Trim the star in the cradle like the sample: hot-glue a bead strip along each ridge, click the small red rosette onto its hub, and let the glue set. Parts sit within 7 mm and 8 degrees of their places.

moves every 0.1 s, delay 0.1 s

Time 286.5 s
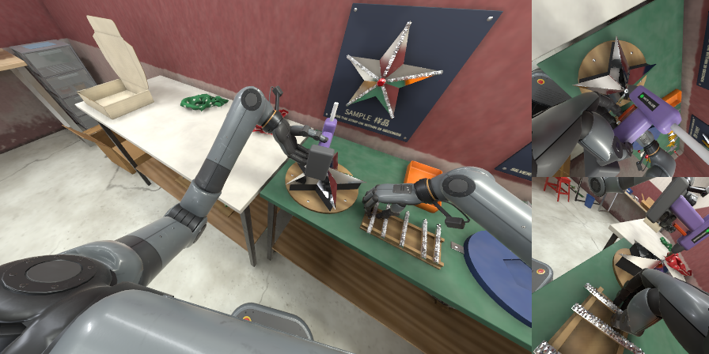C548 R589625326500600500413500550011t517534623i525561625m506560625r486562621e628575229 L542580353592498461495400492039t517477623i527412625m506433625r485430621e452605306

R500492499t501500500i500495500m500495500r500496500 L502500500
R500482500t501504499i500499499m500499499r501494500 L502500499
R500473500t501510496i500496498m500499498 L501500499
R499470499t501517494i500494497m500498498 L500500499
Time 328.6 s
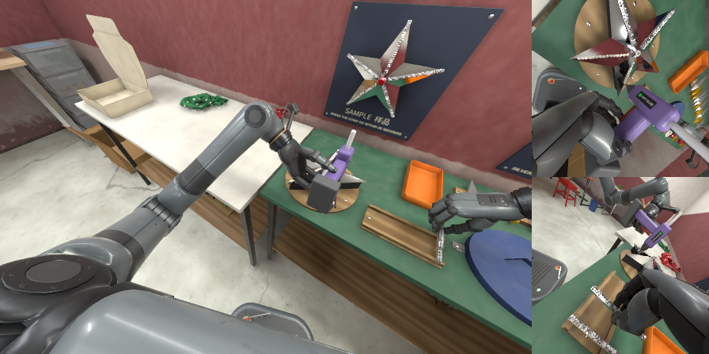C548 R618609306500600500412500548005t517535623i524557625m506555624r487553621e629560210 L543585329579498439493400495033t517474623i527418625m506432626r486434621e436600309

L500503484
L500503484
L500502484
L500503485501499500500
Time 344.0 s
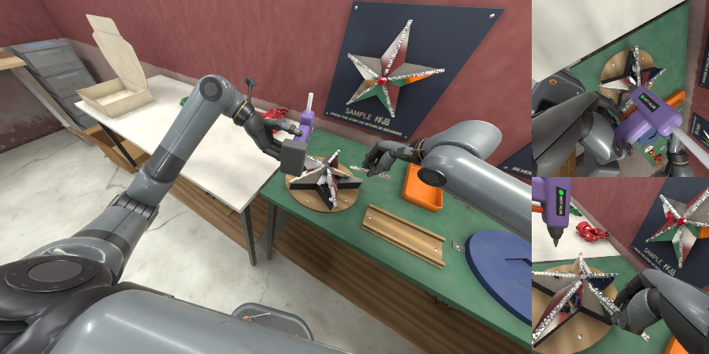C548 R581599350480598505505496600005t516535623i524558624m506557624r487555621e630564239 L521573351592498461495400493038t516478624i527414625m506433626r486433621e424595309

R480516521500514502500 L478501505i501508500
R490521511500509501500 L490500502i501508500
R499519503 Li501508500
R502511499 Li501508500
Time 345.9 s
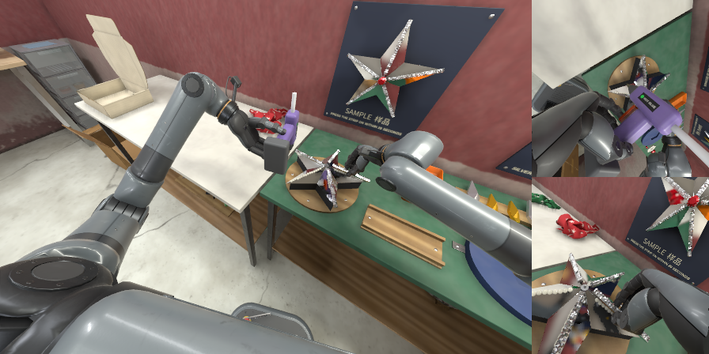C548 R574610357478597508521497598006t516535623i524558624m506557625r487554620e624576251 L513573353592498461495400493038t517478624i527414625m506433626r486433621e419594306

R499506500 Li501508500
R499505499 Li501508500
Li501508500
Li501508500
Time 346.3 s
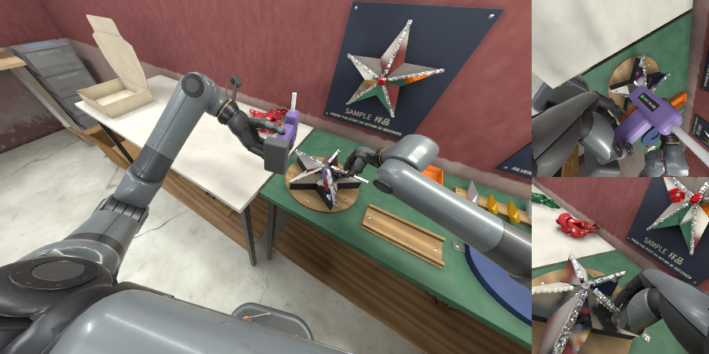C548 R574611358478597508522496598006t517535623i524558624m506557624r487554620e624578251 L513573353592498461495400493038t517478624i527414625m506433626r486433621e419595306

R499505499 Li501508500
Li501508500
Li501508500
Li501508500
Li501508500
Li501508500
Rt501511497i500494498r500498499 Li501508500
R499503499t501504499i500498499r500499500 Li501508500
R500500498t500499500i500501500m500501500r500501500 Li501508500
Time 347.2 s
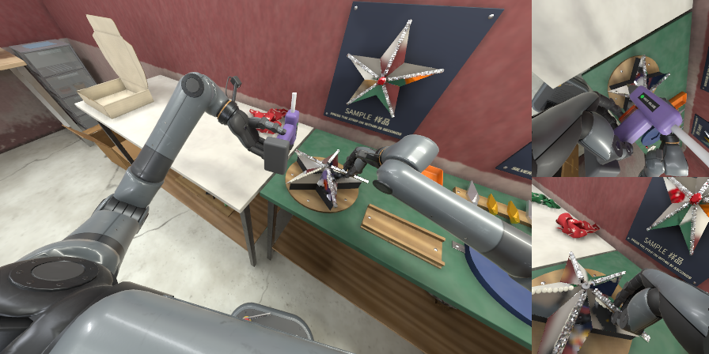C548 R574611358478597509522496598006t517535623i524558624m506557624r487554620e624578251 L513573353592498461495400493038t517478624i527414625m506433626r486433621e419594306

R502491498t500499500i500501500r500501500 Li501508500
R504480497499499500500t500498500i500501500m500502500r500502500 Li501508500
R501472490495500499500t500498500i500502500m500503500r500502500 Li501508500
R496474481489501498500t500496500i500504500m500505500r500505500 Li501508500
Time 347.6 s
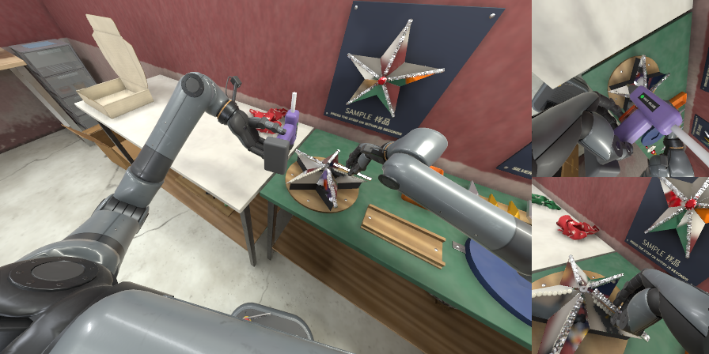C548 R575606356478597507521498598010t517533624i525560625m506559624r487556621e625575250 L513573353592498461495400493038t517478624i527414625m506433626r486433621e419594306

R491482477485502496500t500495500i500505500m500506500r499509500 Li501508500
R486491474483502495500 Li501508500
R482498471482501495500t500498500 Li501508500
R479500469482499496500i500501500 Li501508500
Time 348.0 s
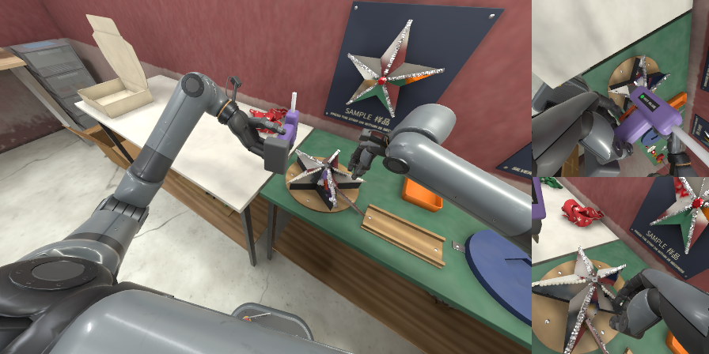C548 R570600345483598486524518595020t517528624i525565625m506565624r486564621e625569255 L513573353592498461495400493038t517478624i527414625m506433626r486433621e419594306

R474503467482496496500 Li501508500
R468506464484492496500 Li501508500
R464510463487488497500 Li501508500
R462512464489486498500 Li501508500
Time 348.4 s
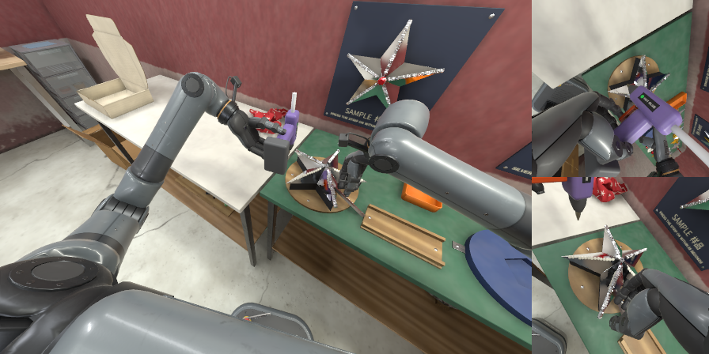C548 R559602330491592462519539590021t517528624i525565625m506565624r486565621e622568262 L513573353592498461495400493038t517478624i527414625m506433626r486433621e419594306

R462513466491484499500e489507515 Li501508500
R462513467493482499500e489507515 Li501508500
R461514468494482500500e488509515 Li501508500
R461514468494483500500 Li501508500
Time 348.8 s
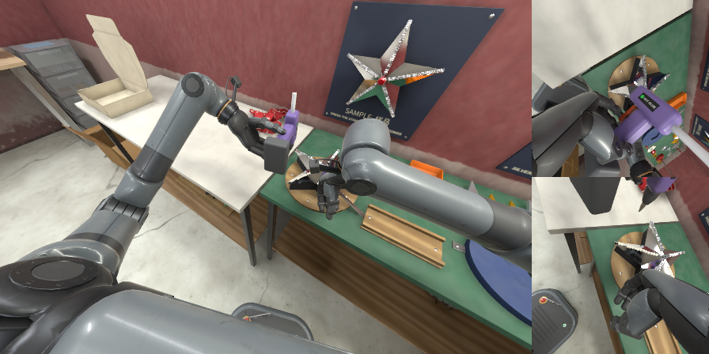C548 R543607315504587451498550587021t517528624i525565625m506565624r486565621e618571268 L513573353592498461495400493038t517478624i527414625m506433626r486433621e419594306

R462516469495483501500 Li501508500
R462519470496482501500 Li501508500
R464524474498482502500 Li501508500
R466530479500482503500 Li501508500
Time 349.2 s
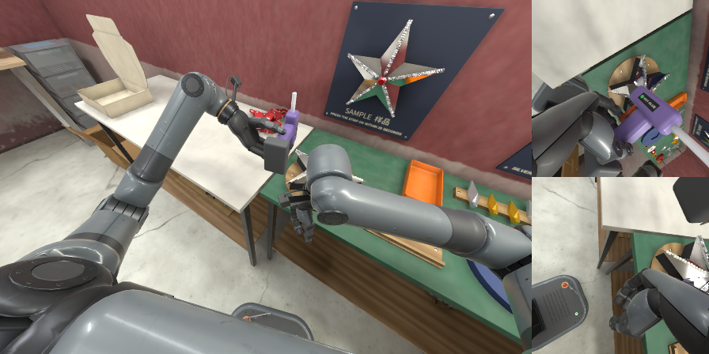C548 R525616301518583448473555579021t517528624i525565625m506565624r486565621e608579277 L513573353592498461495400493038t517478624i527414625m506433626r486433621e419594306

R470537486503483505500 Li501508500
R474542493506484506500 Li501508500
R479546499508485507500 Li501508500
R483549503510486508500 Li501508500
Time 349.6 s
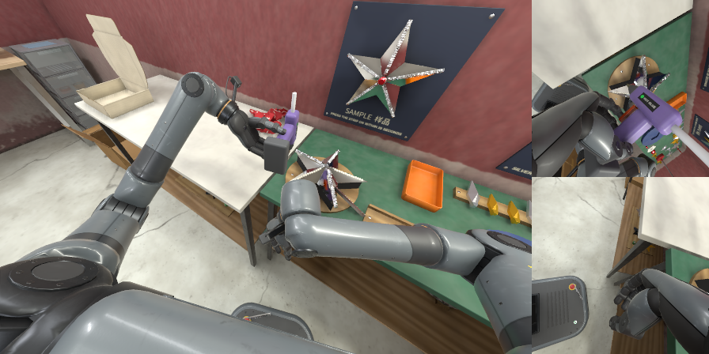C548 R515631298524587457453549573021t517528624i525565625m506565624r486565621e603585278 L513573353592498461495400493038t517478624i527414625m506433626r486433621e419594306

R484550506511487509500 Li501508500
R485550506511488509500 Li501508500
R487551503511491508500 Li501508500
R488552500510494507500 Li501508500
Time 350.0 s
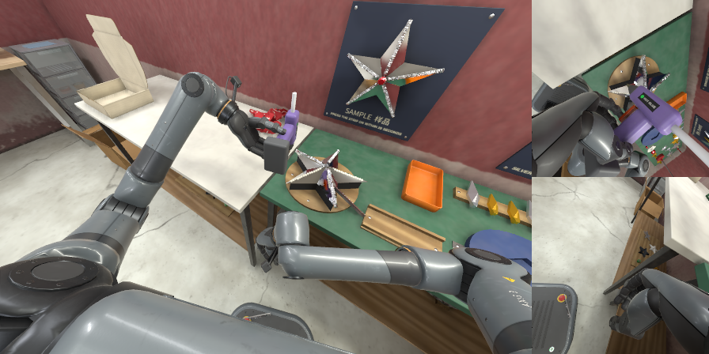C548 R507653301520595475434532568021t517528624i525565625m506565624r486565621e602593273 L513573353592498461495400493038t517478624i527414625m506433626r486433621e419594306

R489552495510500506500 Li501508500
R492551490509506506500 Li501508500
R494548483508511505500e492529464 Li501508500
R497545479507515504500e490528460 Li501508500
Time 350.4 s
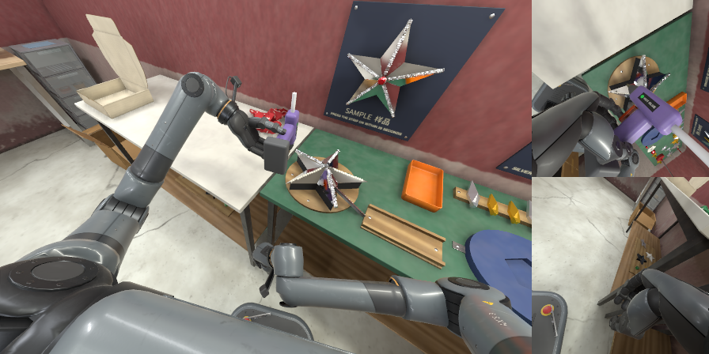C548 R503674298512598487433518573021t517528624i525565625m506565624r486565621e599604262 L513573353592498461495400493038t517478624i527414625m506433626r486433621e419594306

R498542477505518503500e487527457 Li501508500
R499541477504519502500e484524456 Li501508500
R498539477505519502500e482521458 Li501508500
R499539477505518502500e481518461 Li501508500
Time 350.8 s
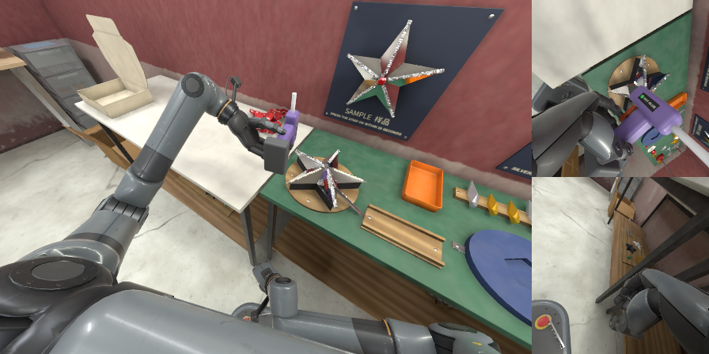C548 R501692288505600492454510588021t517528624i525565625m506565624r486565621e593616246 L513574353592498461495400493038t517478624i527414625m506433626r486433621e419595306

R499538477504518502500e479515465 Li501508500
R498535479504517502500e478512470 Li501508500
R498528482504514502500 Li501508500
R499521487503510502500 Li501508500
